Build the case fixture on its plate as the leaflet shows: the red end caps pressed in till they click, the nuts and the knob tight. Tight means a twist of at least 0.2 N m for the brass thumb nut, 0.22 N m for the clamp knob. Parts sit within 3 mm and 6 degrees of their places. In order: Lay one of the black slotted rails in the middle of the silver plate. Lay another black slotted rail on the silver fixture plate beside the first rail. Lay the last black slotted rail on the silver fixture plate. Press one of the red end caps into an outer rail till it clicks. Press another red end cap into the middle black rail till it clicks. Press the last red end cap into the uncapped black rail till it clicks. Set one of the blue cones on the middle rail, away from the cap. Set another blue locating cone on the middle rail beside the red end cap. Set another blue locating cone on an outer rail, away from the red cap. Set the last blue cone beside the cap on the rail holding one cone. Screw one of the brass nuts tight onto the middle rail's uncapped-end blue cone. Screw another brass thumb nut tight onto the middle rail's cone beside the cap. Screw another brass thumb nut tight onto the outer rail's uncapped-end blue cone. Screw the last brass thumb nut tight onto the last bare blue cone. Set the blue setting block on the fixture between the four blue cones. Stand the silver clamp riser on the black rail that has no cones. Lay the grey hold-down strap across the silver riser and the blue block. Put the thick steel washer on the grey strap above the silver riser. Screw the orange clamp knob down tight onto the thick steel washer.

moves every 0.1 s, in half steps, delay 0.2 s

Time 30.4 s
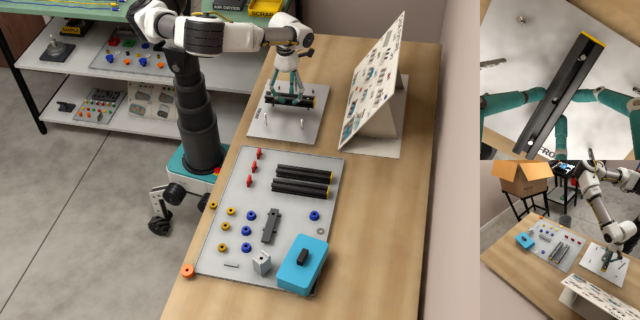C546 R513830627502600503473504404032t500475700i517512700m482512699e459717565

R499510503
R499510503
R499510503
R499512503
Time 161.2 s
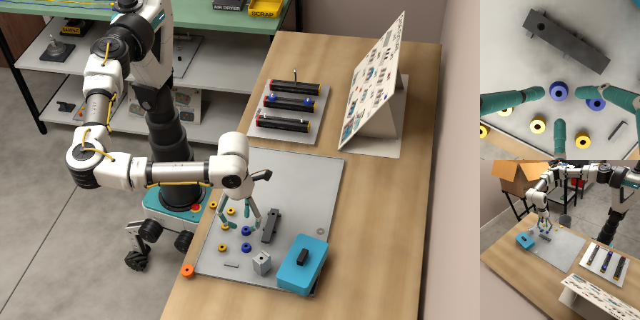C546 R474832499500600500475500403042t500472700i524514699m476514699e385756496

R499530504
R499522504
hold
hold
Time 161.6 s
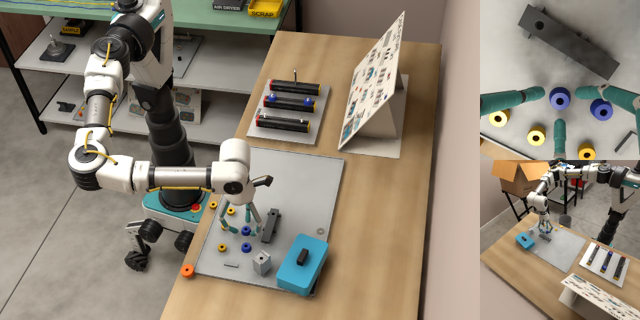C546 R474838500500600500475500403042t500472700i524514699m476514699e385758496

hold
hold
Rt500506500i496497501m504498501
Rt500512500i491495501m509495501
Rt500513500i490494500m510494500
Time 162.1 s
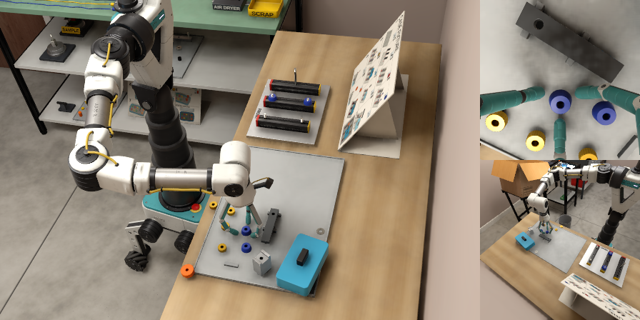C546 R474840500500600500475500403042t500472700i524514699m476513699e386758496

R499498503t500503499i496498499m504498499
Rt500508497i489494496m511494496
Rt500514495i482489493m518490493
Rt500517495i479487492m521488492
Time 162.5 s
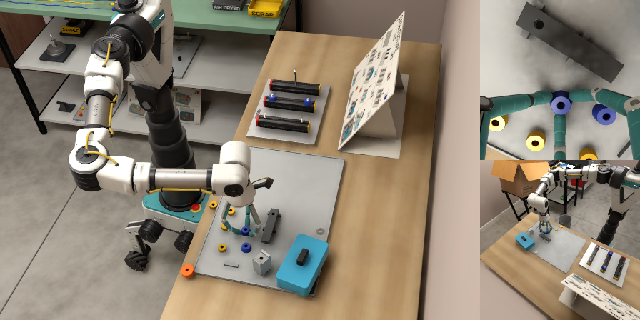C546 R474840500500600500475500403025t500482699i517510700m483509700e386758496

Rt500516495
Ri479488492
hold
hold
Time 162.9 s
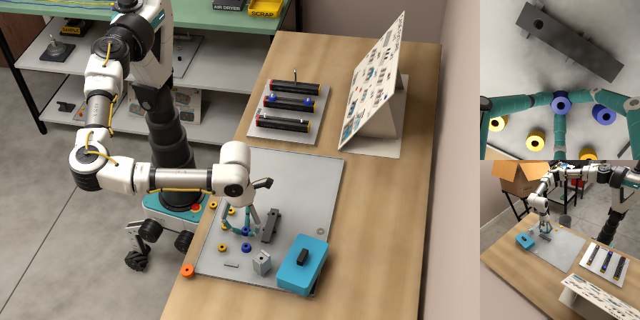C546 R474840500500600500475500403021t500484699i515509699m485509699e386758496

R499478503
R499458504
R503426514
R510406528
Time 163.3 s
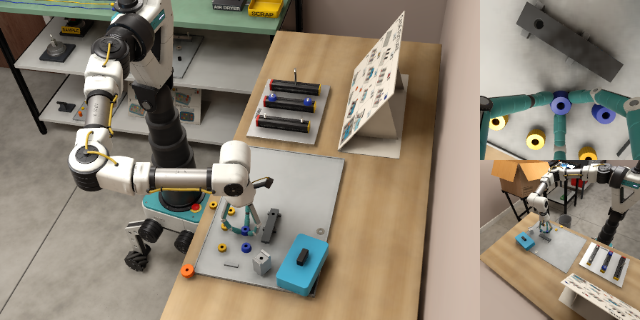C546 R474839500500600500475500403021t500484699i515509699m485508699e385758496

R524408555
R536426585i481487492m521489492
R546456607
R552478618
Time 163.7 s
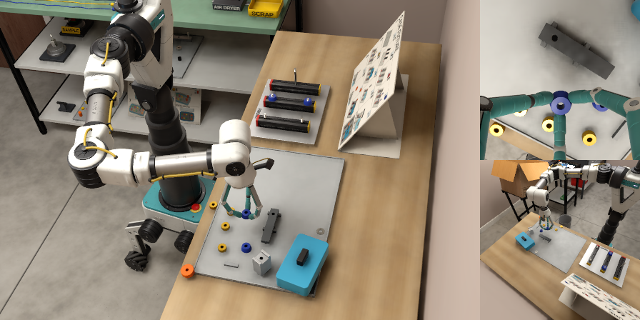C546 R477824506501600500475500403021t500484699i515509699m485508699e387755496

R553494621e580504510
R551498622
R551498622
R552498624
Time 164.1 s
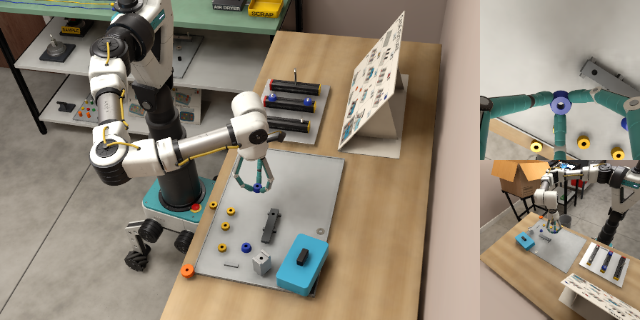C546 R486821526500600500475500403021t500484699i515509699m485509699e400755497

R554498623
R554498623
R553496621
R551498622
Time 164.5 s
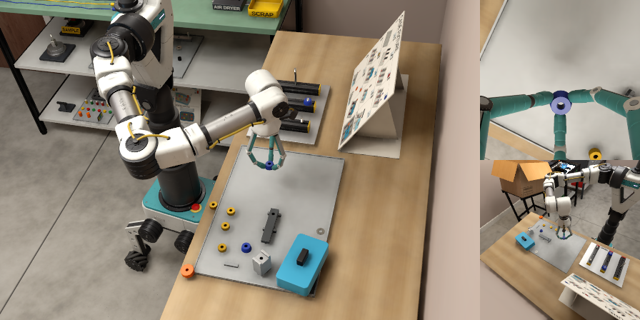C546 R495821547500600500475500403021t500484699i515509699m485509699e417756501

R551498622e595500554
R551498622
R553498621
R551498622
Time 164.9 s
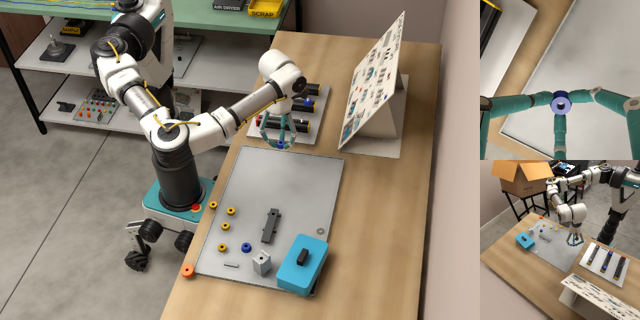C546 R505821568500600500475500403021t500484699i515509699m485509699e436757510

R549498616
R546498609
R537498587
R526498561
